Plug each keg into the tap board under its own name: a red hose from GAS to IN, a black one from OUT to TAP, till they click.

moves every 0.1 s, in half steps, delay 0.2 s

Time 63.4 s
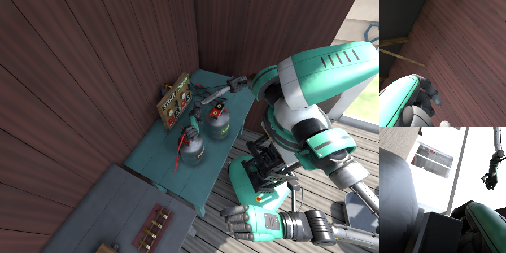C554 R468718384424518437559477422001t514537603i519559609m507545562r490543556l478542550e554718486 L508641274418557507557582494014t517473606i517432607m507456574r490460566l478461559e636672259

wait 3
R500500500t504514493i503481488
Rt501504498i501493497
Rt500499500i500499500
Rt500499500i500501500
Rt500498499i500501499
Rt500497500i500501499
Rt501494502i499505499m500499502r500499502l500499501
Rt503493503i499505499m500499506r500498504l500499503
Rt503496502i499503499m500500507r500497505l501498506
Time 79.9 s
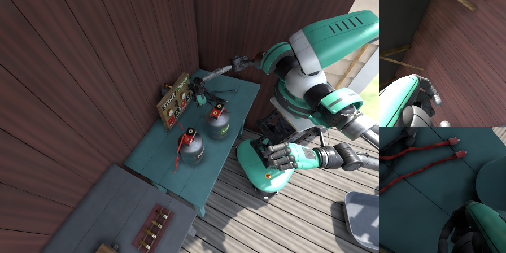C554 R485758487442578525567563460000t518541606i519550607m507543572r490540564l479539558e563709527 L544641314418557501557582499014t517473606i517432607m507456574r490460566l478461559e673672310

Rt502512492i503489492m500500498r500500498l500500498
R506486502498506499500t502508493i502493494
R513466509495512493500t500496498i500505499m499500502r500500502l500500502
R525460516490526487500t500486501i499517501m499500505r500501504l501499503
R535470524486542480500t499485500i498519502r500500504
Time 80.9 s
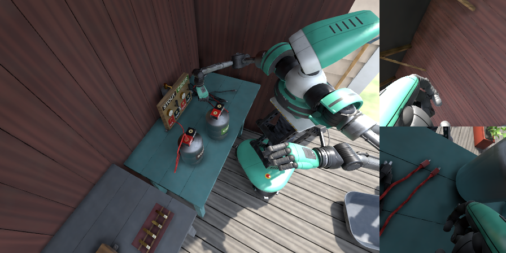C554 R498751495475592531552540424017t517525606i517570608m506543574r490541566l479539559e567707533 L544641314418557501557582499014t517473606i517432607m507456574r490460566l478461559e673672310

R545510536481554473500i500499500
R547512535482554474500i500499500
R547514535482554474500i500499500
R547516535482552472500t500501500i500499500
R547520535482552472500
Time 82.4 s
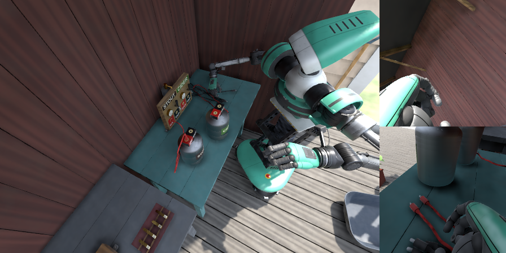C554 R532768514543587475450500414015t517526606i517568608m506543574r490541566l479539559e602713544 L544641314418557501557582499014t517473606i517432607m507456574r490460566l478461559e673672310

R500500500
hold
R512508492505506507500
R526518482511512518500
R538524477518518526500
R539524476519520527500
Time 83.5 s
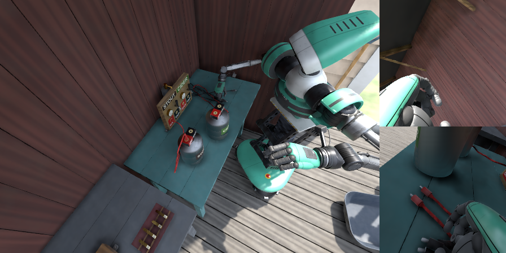C554 R539778509523596483439501421015t517526606i517568608m506543574r490541566l479539559e621717541 L545641314418557501557582499014t517473606i517432607m507456574r490460566l478461559e673672310

hold
hold
hold
R499502502i500498500
R499506502i500498499
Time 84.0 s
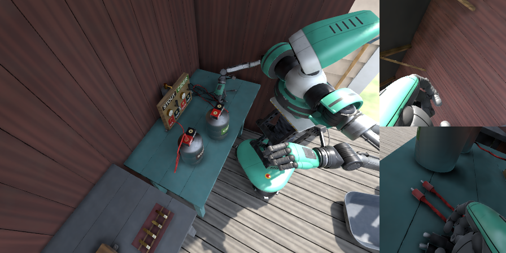C554 R539781509523596483439500421015t517526606i517568608m506543574r490541566l479539559e621718540 L544641314418557501557582499014t517473606i517432607m507456574r490460566l478461559e673672310

R500508500t500505499i501494498m500500499r500500499l500500499
R500508500t500501500i500499500m500500501r499500500l501500500
Rt501505498i501495498m500500499r500500499l500500499
R500502500t500500501i500501501m500500501r500500501l500500501
Rt500501499i500497499m500501500l500501500
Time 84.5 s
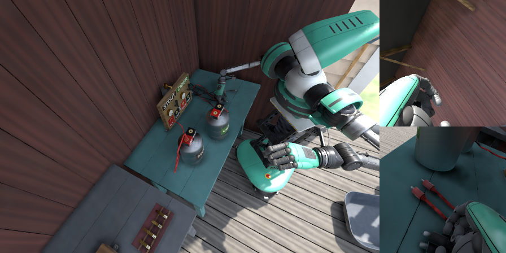C554 R539782509523596483439500421010t517529606i518565607m506543574r490541565l479539559e621718540 L544641314418557501557582499014t517473606i517432607m507456574r490460566l478461559e673672310

Rt500504499i500495499m500500497r500500498l500501498
Rt500503501i500496501m500500501r500499500l500500501
Rt500503501i500496501m500500501r500500501l500499501
Rt500501500i500499500r500500501
Rt501505497i501495497m500500498r500501498l500500498
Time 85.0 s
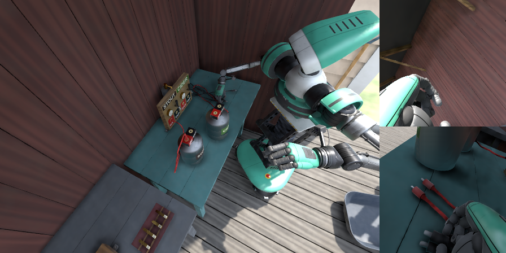C554 R539783509523596483439500421005t517532606i518561607m506543573r490540565l479539559e621718540 L544641314418557501557582499014t517473606i517432607m507456574r490460566l478461559e673672310

Rt501510494i502491494m500500497r500500497l501500497
Rt501510495i502490495m500500497r500500497
Rt501512495i502489494m500500497r500500497l501501497
Rm500500497r500500497
Rt501510496i502490495m500500497l501501498
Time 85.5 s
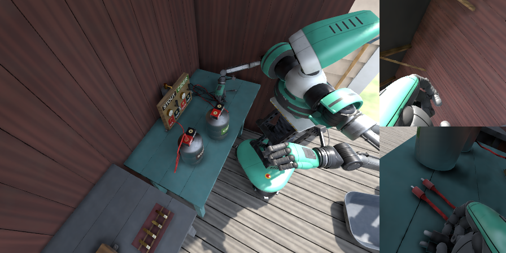C554 R539783509523596483439500421003t518533605i518560607m506543571r490540563l479539557e621718540 L544641314418557501557582499014t517473606i517432607m507456574r490460566l478461559e673672310

Rt500506498i501493498m500500497r500500497l500500498
R502496501t500504498i501495498m500500497l500500498
R503488503m500500497r499501497l500500498
R508482515t501505498i501494497m500500497l500501498
R515484531m500501498
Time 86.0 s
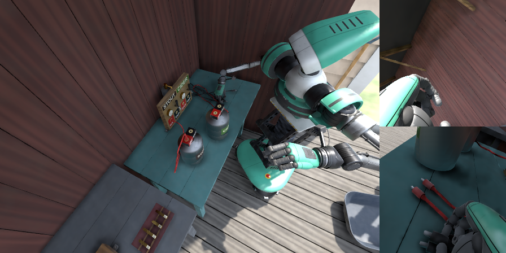C554 R539782509523596483439500421003t517533606i518560608m506543566r491540559l479540553e621718540 L544641314418557501557582499014t517473606i517432607m507456574r490460566l478461559e673672310

R523496544t501506497m500501498r500501498
R525508551i501493496m500501499l500501499
R523520546t500507497m500501499r500501499
R515528531t500508497i501492496r500502499
R508524515
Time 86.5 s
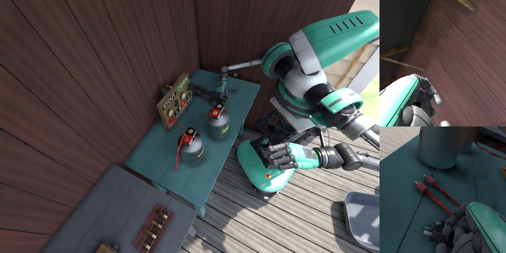C554 R544781519523596483439500421004t518533606i518560608m506545563r490542556l478541551e625717540 L544641314418557501557582499014t517473606i517432607m507456574r490460566l478461559e673672310

R500512506i502492496
hold
hold
hold
hold
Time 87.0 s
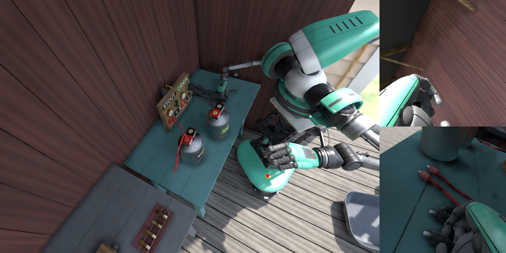C554 R545785522523596483439500421004t517534606i519560608m506545562r490543556l478542551e625717540 L544641314418557501557582499014t517473606i517432607m507456574r490460566l478461559e673672310

Rt501507497i501493496
Rt500503499i500497499
Rt500499500i500501500
hold
Rt500498500i500502500
R500500500t500497500i500502500
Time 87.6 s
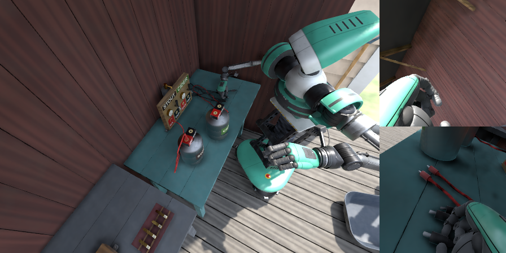C554 R545785522523596483439500421005t517533606i519561608m506545562r490543556l478542551e625717540 L544641314418557501557582499014t517473606i517432607m507456574r490460566l478461559e673672310

Rt500495501i500505500m500500501
Rt500496500i499505500m500499505r500499502l500499501
Rm500499506r500498506l501498505
Rm500500506r500498504l500498504
Rm500500506r500498506l500500504
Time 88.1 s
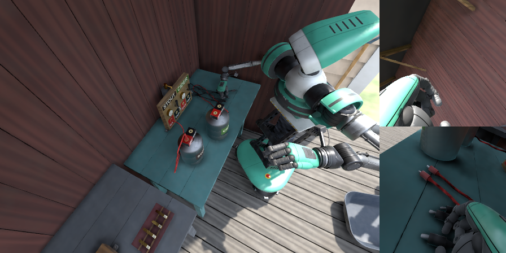C554 R545785522523596483439500421013t517528607i518566608m506544565r490543557l478541551e625717540 L544641314418557501557582499014t517473606i517432607m507456574r490460566l478461559e673672310

R500502500492498491500m500500505r500499505l500499504
R498504499484494479500m500499504r500499505l501499504
R497504497479492472500r500500502
R497504497478492471500i499500499r500500501
R498502499484494479500r500500501
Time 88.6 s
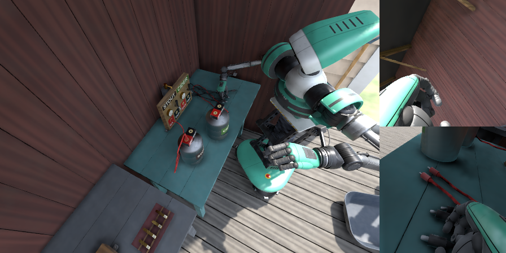C554 R545785521532592477441500419013t517527606i518567608m506544573r490540565l479539559e618718541 L544641314418557501557582499014t517473606i517432607m507456574r490460566l478461559e673672310

hold
hold
hold
hold
Rr499500501
